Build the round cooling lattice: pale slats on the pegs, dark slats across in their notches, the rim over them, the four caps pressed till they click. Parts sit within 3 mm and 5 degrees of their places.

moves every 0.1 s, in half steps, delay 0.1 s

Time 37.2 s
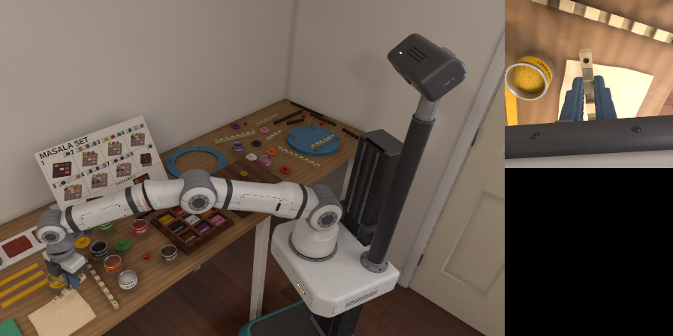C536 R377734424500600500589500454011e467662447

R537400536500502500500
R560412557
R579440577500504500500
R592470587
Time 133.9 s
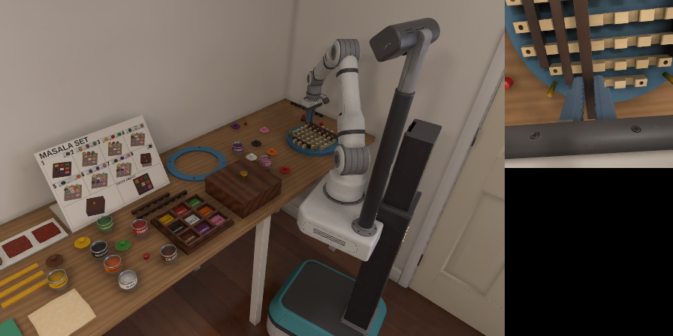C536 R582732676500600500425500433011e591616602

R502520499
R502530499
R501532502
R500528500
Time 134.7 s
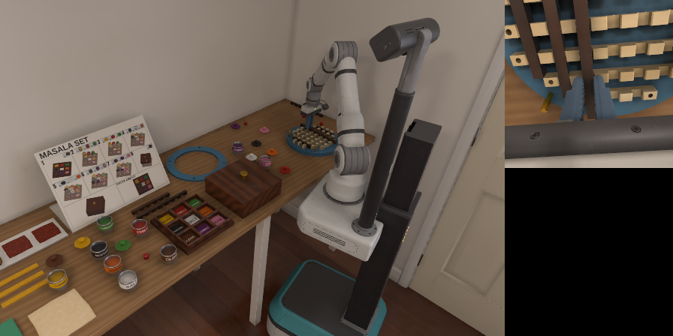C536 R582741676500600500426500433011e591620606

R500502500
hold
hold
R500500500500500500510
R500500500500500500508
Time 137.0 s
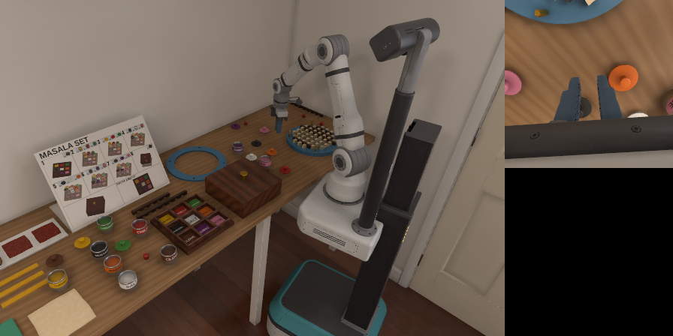C536 R535730642501600501532501405019e572608582

R425500443498424501500
R425500443498424501500
R427500442500426500500
R429500441500426500500
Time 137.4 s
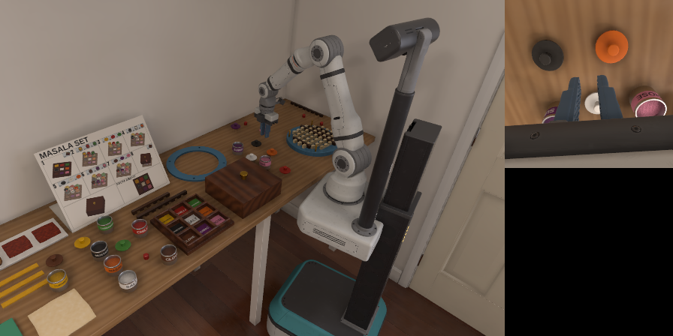C536 R519730630500600500576500435019e565608577

R431500441500426500500
R431500442498424501500
R433500442498424501500
R434500439498426501500
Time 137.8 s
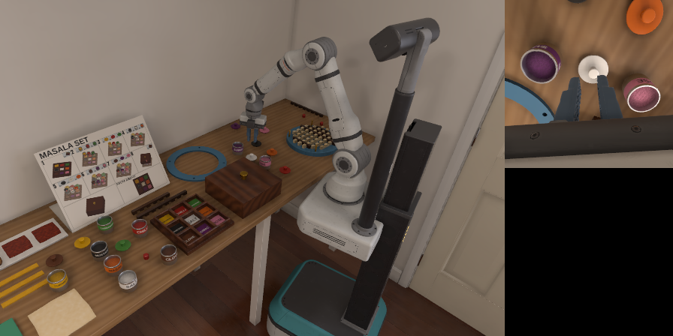C536 R504730618500600500599500485019e559609572

R434498439501426502500
R434498439501424502500
R435500436500424500500
R436500434500426500500
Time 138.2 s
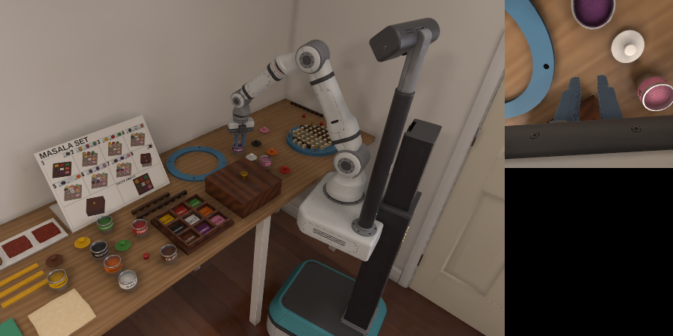C536 R490730605500600501592500539019e552611567

R438500433500426500500
R438498433498426501500
R435500430498424501500
R434500428500424500500
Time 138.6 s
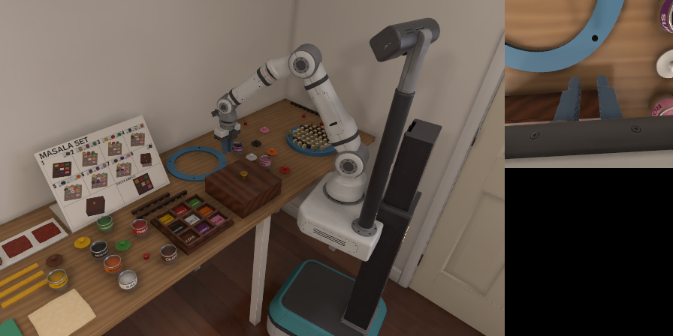C536 R477729591500600500559500581019e545614562

R434500424500426500500
R432498423500426500500
R430500419498424501500
R425500417499424503500
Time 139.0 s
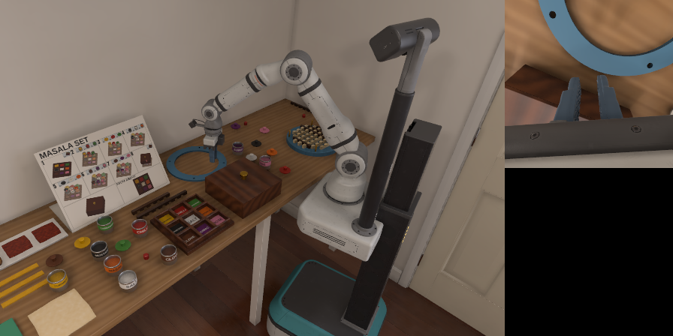C536 R463730575501600501508499600019e537618555

R422500412501426502500
R418500407500428500500
R416508406500432500500
R419516409498438501500
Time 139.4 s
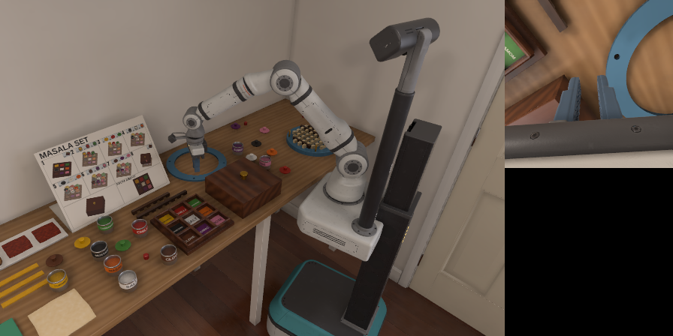C536 R446730556500600501456500590019e526627547

R434528424498450501500
R451536443499464503500
R471536469501480502500
R487528486
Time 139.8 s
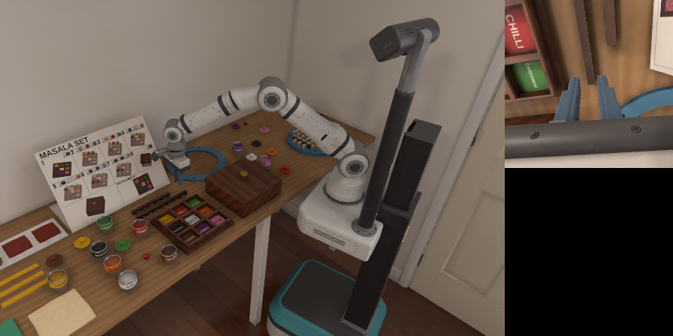C536 R433736541500600500429500571019e518637541

R497516497
R500506500498500501500
hold
R501498502
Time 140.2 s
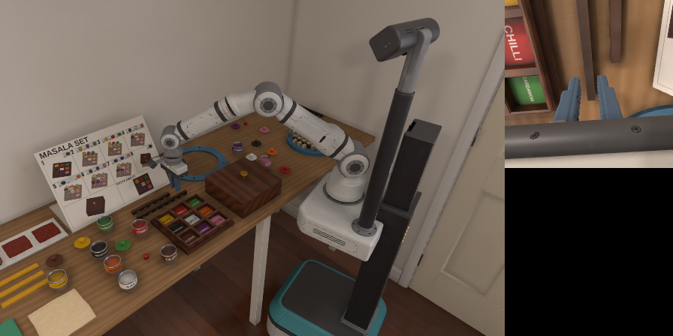C536 R432739541500600500428500570019e517638541

hold
hold
R500510500
R499524498
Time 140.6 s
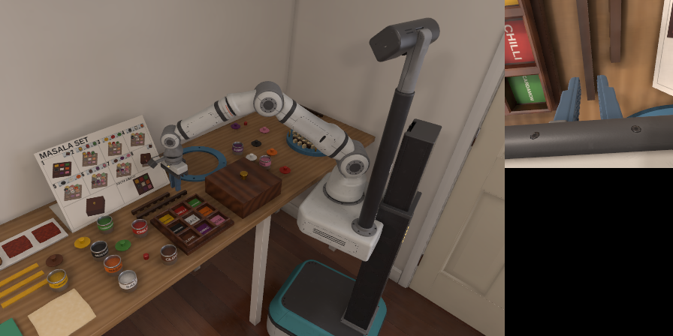C536 R432739541500600500428500570019e517639541

R497536499
R497540499
R500534500
R500522500
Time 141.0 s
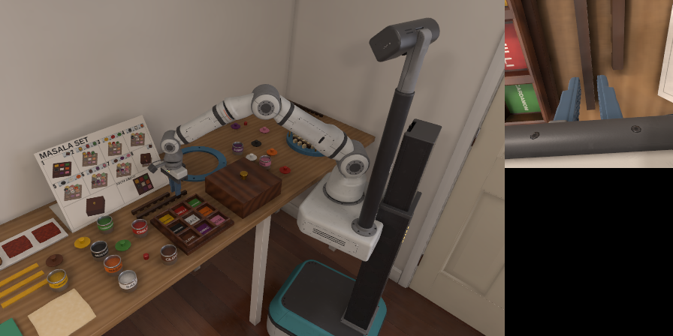C536 R432747541500600500428500570019e514642541

R500510500
hold
hold
R500498500500500500481
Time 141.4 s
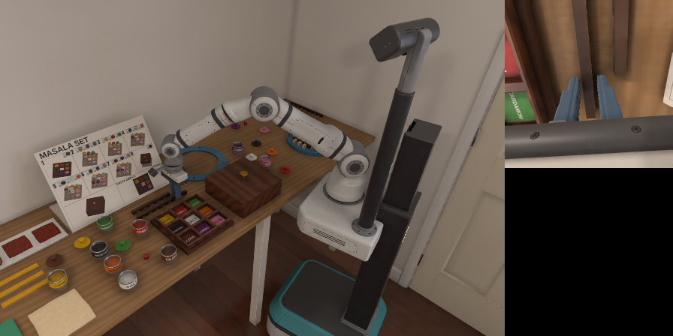C536 R432749541500600500428500570019e514643541

hold
hold
hold
hold
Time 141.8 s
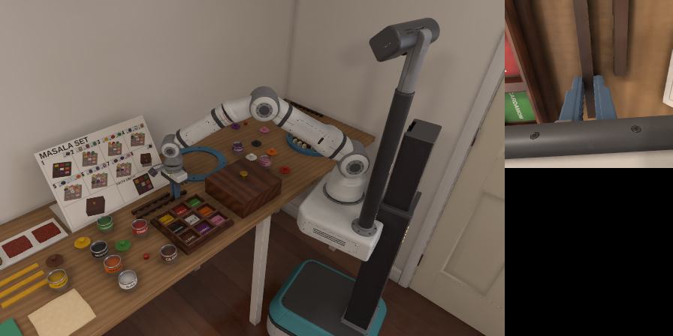C536 R432749541500600500428500570011e514643541

hold
R502486499
R502466499
R502432499
R505406502
R527396517500506500500
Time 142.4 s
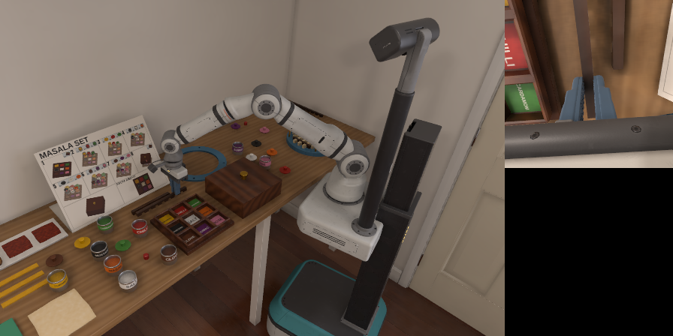C536 R432739541500600500428500570011e518637541

R551402532500512500500
R581430550500516500500
R599460562499520498500
R608484569501524497500
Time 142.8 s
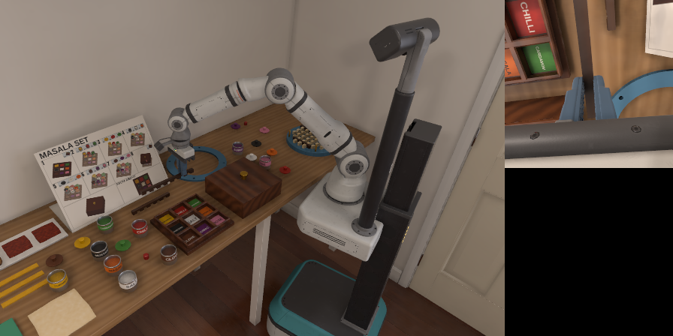C536 R444722548499600500435499576011e532621545

R611494570501528497500
R611500570500530500500
R611500570500532500500
R611500570500534500500
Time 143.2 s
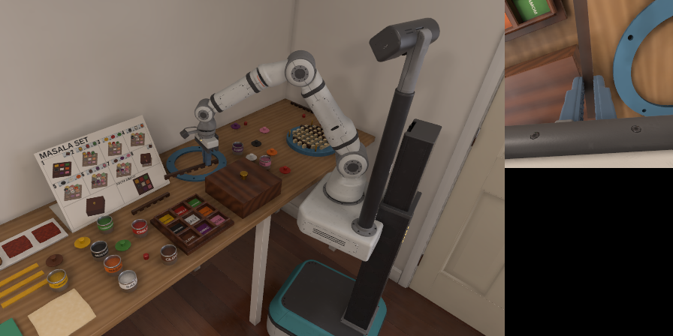C536 R467720563499600500451500587011e548610550

R609500570501534497500
R609502570501536497500
R609502570501536497500
R611500570500538500500
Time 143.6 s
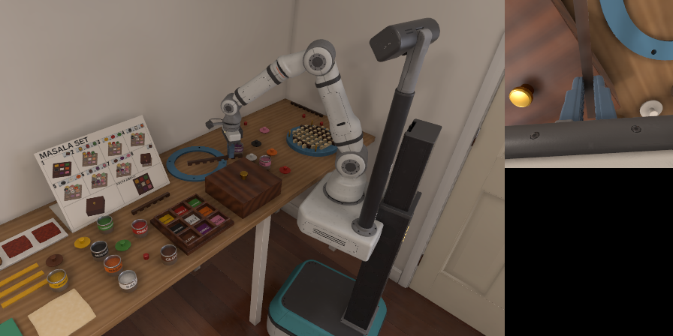C536 R490721578500600500475500597011e563603554

R611500570500538500500
R609500570502540499500
R607500571501540497500
R609500570501538497500
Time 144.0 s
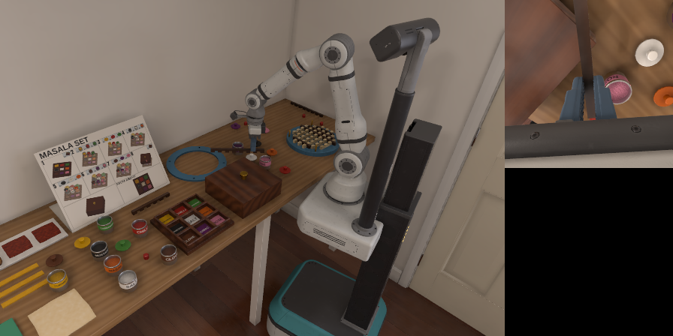C536 R513720592499600500503500600011e576599556

R609500570502538499500
R609500570502538499500
R609500570501538497500
R608500573501538497500
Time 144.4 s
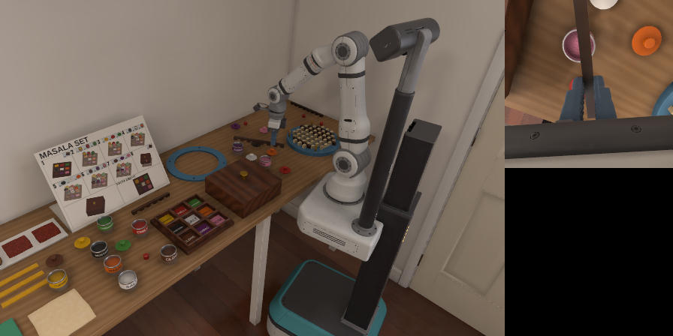C536 R536720607499600500530500595011e585598557

R608500573501536497500
R608498573502534499500
R610500572502532499500
R608500573501530497500
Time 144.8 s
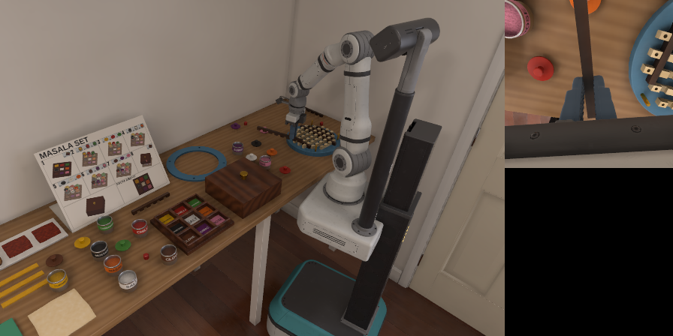C536 R559720621499600500554500584011e591598560

R608504573499528498500
R605514572499524498500
R602526569502522499500
R580540555501518497500
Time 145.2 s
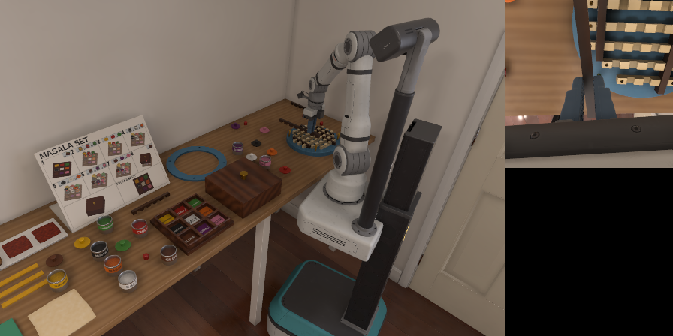C536 R582722635499600499569501573011e595600570

R556548539501514497500
R530544524
R512532512502502499500
R502516504
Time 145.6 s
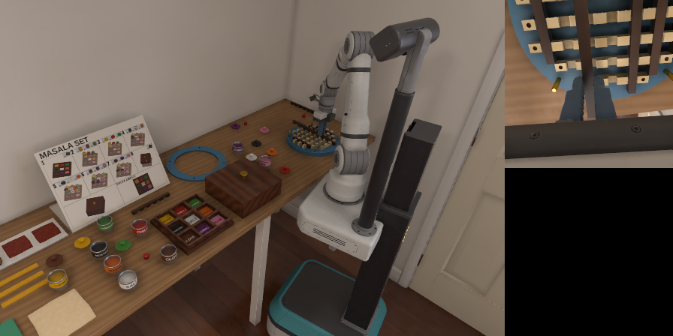C536 R592731642500600500575500567011e596603580

hold
R500500500
hold
R500500500
R500508500
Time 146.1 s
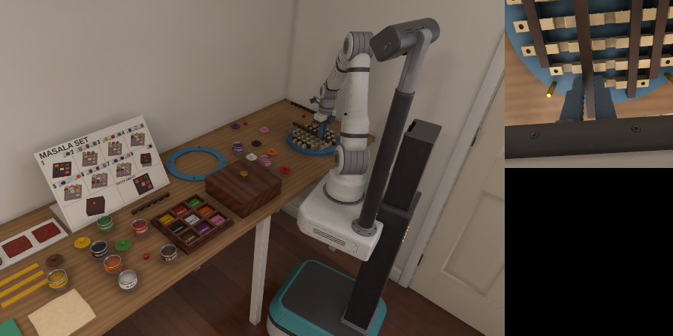C536 R592733642500600500575500567011e596603580

R501520502
R501528502
R501528502
R500524500
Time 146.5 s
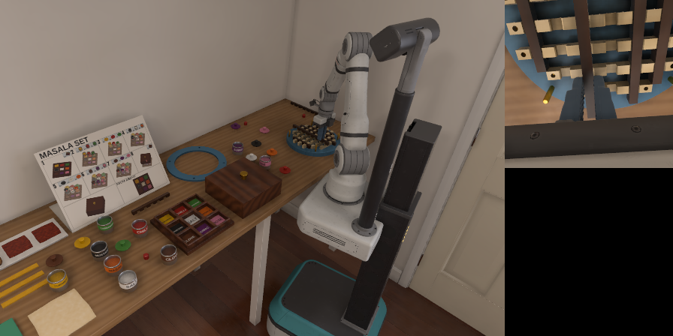C536 R592738643500600500575500567011e596605584

R500520500
R500516500
R500512500
hold
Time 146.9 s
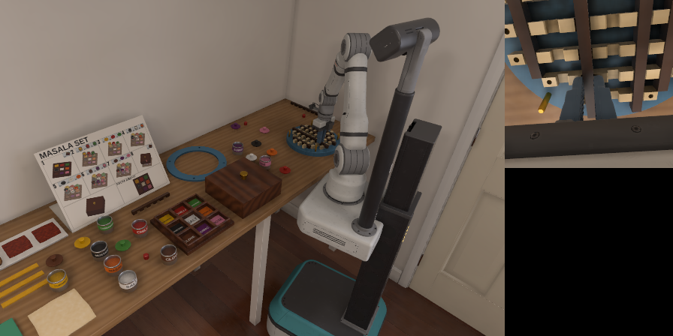C536 R592741643500600500575500567011e596607587

hold
hold
R500500500
R500500500500500500510
R500500500500500500508
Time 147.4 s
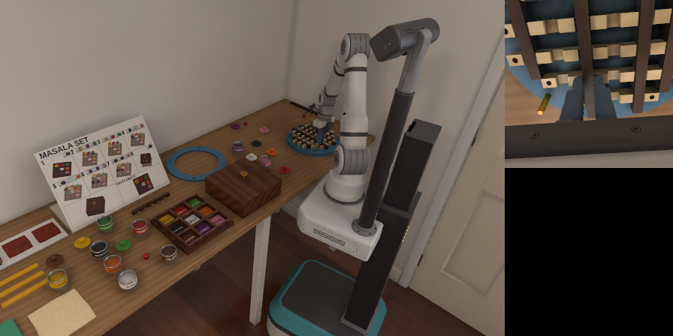C536 R592742643500600500575500567011e596607587

hold
hold
hold
hold
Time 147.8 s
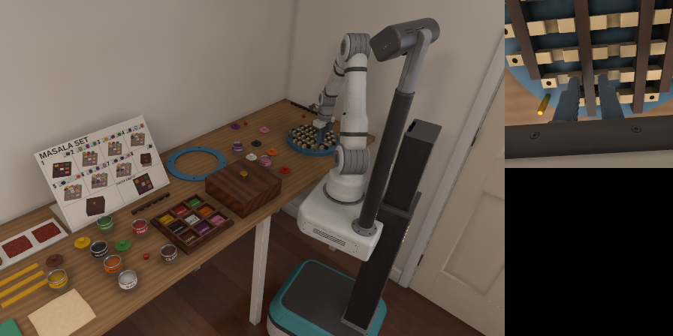C536 R592742643500600500575500567021e596607587

hold
hold
hold
R499484498
R497466497
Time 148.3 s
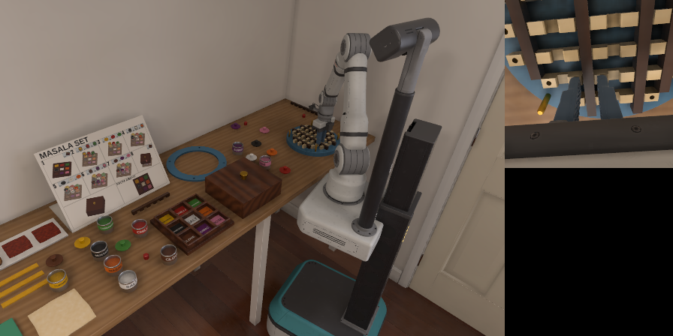C536 R592741643500600500575500567019e596606587

R482436488500496500500
R462420477500492500500
R432428458500488500500
R407450442500484500500
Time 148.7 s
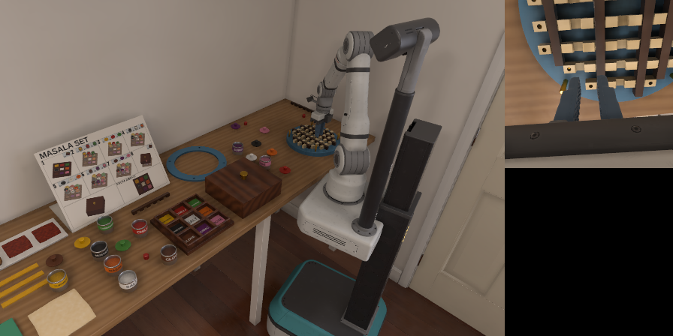C536 R584727638500600501571499570019e594601573

R391476434498478501500
R385492432498476501500
R387500429498474501500
R385500430499472503500
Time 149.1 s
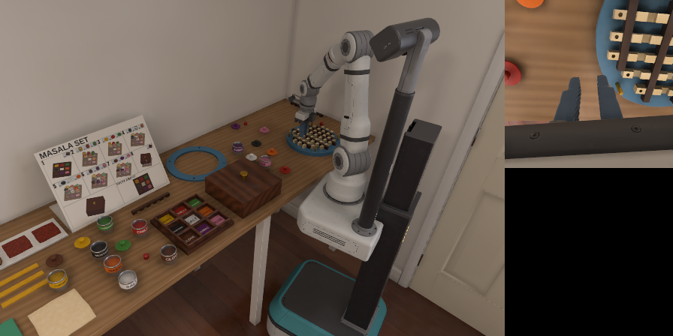C536 R561723624501600500559499581019e589598563

R385500430499468503500
R385502430498468501500
R385502430498466501500
R385502430499466503500
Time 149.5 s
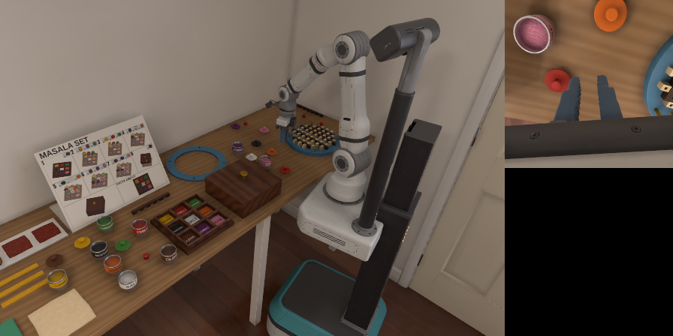C536 R537723609501600500538499592019e582599560

R383500431499464503500
R383500431498464501500
R383500431498464501500
R383502431499462503500
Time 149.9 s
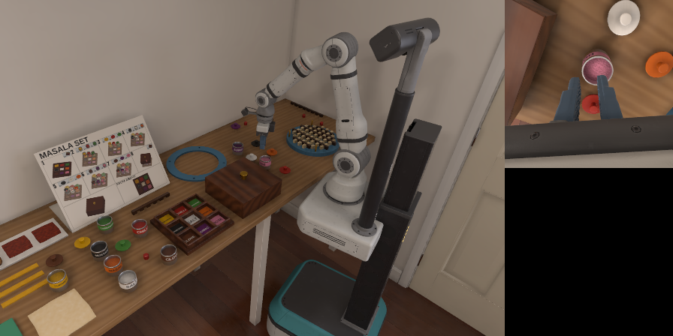C536 R513723595501600500514499599019e571601558

R383502431499462503500
R383500431498462501500
R383500431498462501500
R380500430499464503500
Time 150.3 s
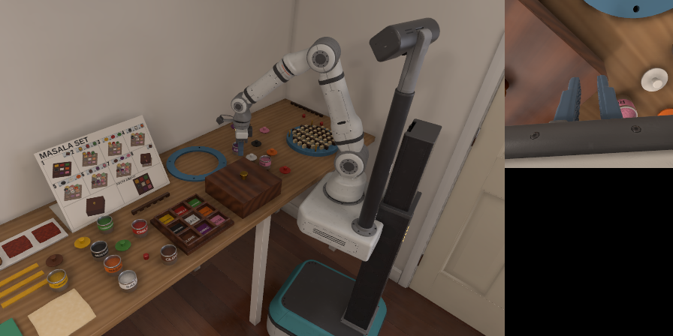C536 R489723580501600500486500599019e558605555

R380502430499464503500
R382502429498464501500
R382502429498466501500
R380500430501466502500
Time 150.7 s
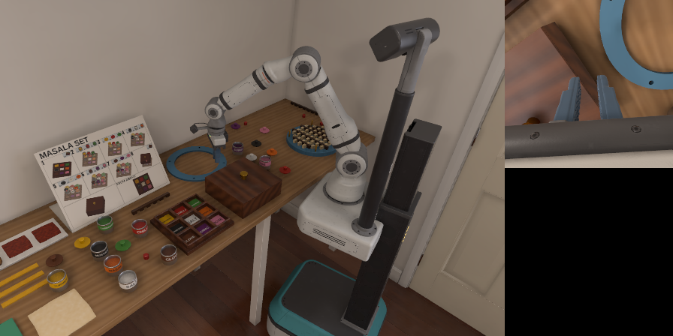C536 R464723566500600500462500593019e542614551

R383500431501468502500
R383502431498470501500
R383504431498472501500
R383508431498474501500
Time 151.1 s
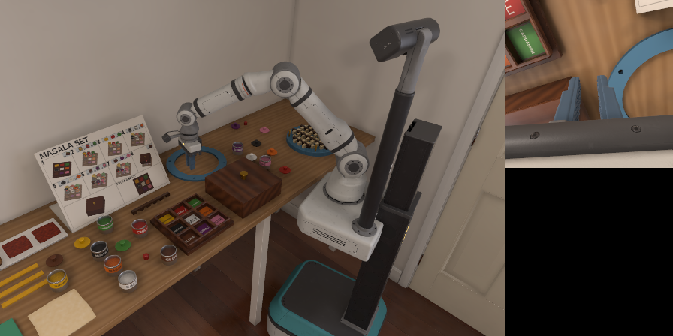C536 R440723551501600500443500582019e526627545

R385522432501476502500
R395540439501478502500
R419558454499482503500
R446566471498488501500
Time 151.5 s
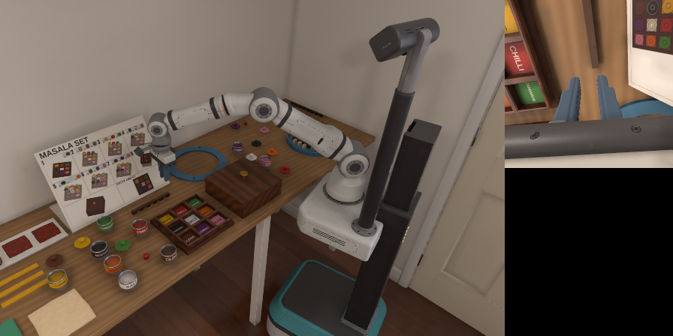C536 R419730539501600500431500572019e510649540

R472554486499492503500
R489538494
R500518500
R501506502500500500500
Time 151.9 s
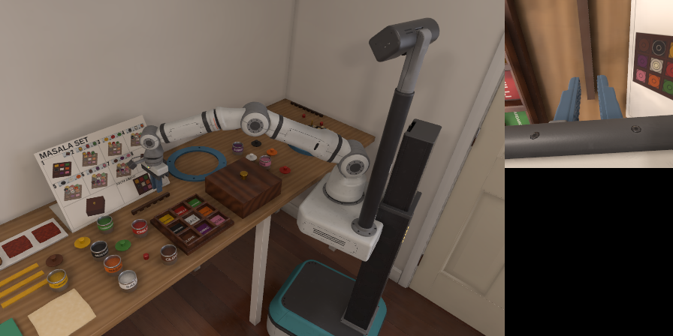C536 R416739537500600500428500569019e507657539

hold
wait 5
R501500502
hold
R500500500
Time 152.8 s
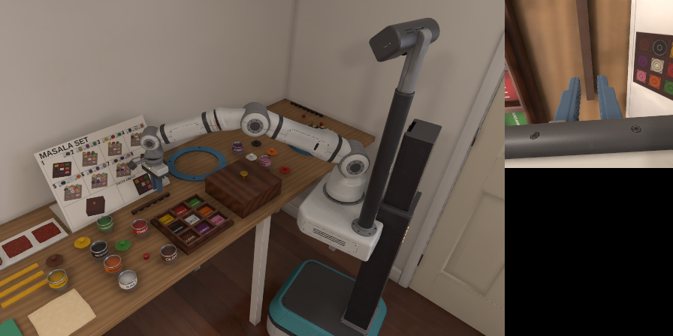C536 R416739537500600500428500569019e507657539

hold
R499506498
R500516500
R499530498
R501540497
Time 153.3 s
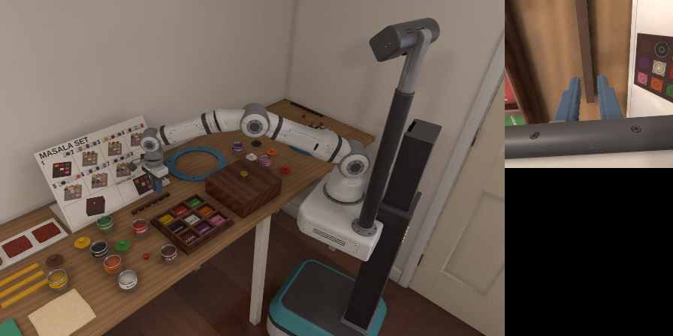C536 R416742537500600500428500569019e506659539

R501538497500502500500
R500528500
R500516500
hold
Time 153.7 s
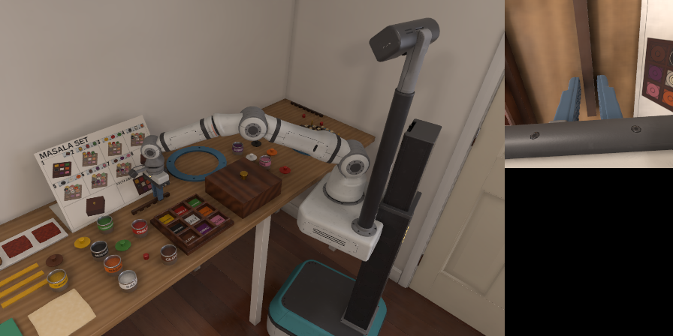C536 R416749537500600500429500570019e505662538

hold
R500498500500500500481
hold
hold
hold
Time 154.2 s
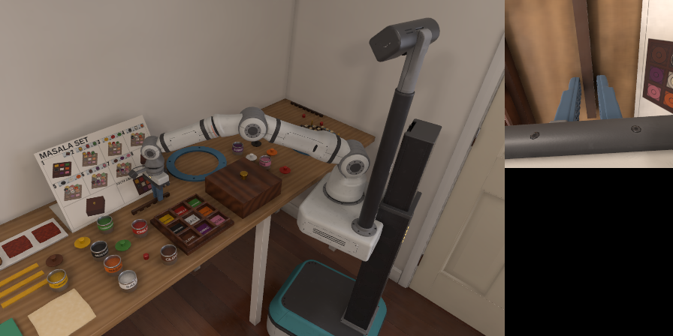C536 R416749536500600500429500570012e505662538

hold
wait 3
R500484500
R500464500
R503428501
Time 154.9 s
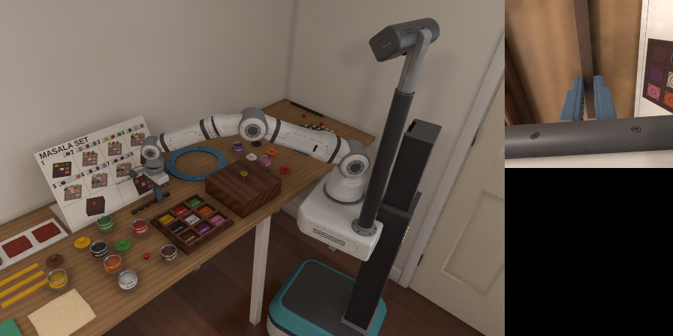C536 R415747537500600500429500570011e505660538

R509404505
R530394520500504500500
R559404535500512500500
R587430554500518500500
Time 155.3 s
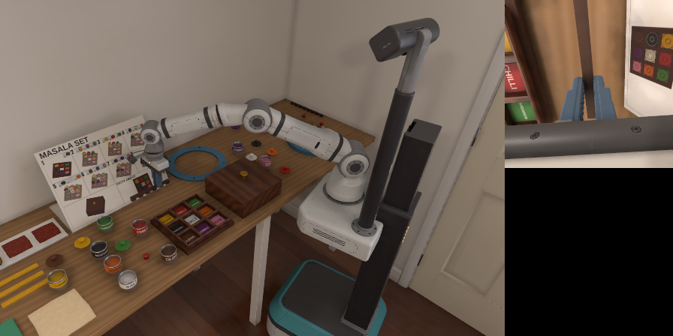C536 R419728539500600500430500572011e513644540

R605462566499522498500
R612486572499524498500
R614496573501526497500
R616500572502530499500
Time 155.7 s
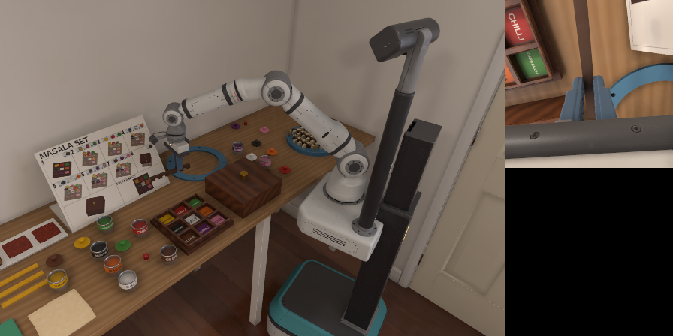C536 R440720553499600500443500582011e530624547

R614502573500532500500
R614502573499534498500
R614500573501534497500
R612500573501536497500
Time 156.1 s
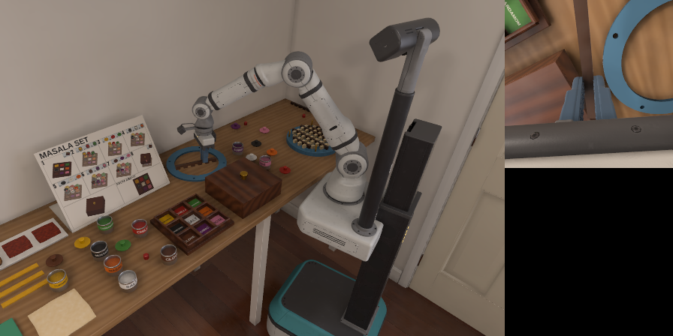C536 R464721568500600500463500593011e546612553

R612500573500536500500
R612500573500538500500
R613500571501538497500
R612500572501538497500
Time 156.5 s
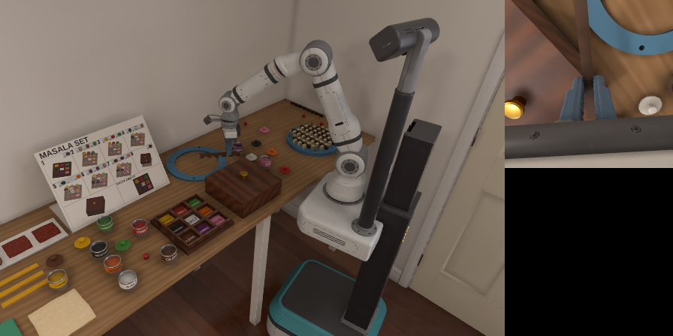C536 R488720583499600500489500599011e561604557

R612500573501538497500
R612500573500540500500
R612500573500538500500
R611500574501538497500
